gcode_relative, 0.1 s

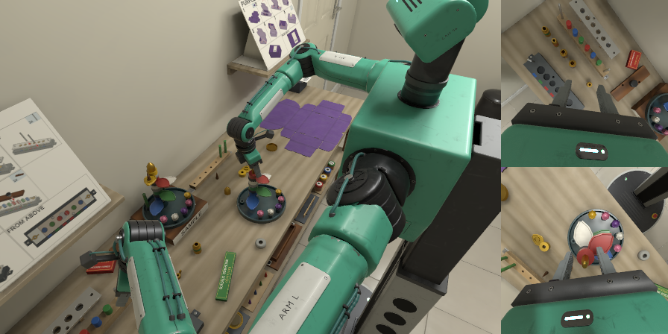R 487 -89 170, -15 -21 -97, -83 56 0, 47. L 514 515 254, 33 27 -90, 65 -76 1, 51. Base. Camera 72 670 975, 37 -64 -67, -87 -49 0

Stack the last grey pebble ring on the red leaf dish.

T1 G91 G1 X1.6 Y7.2 Z14.4 A0.0 B0.0 C0.5 S49.9
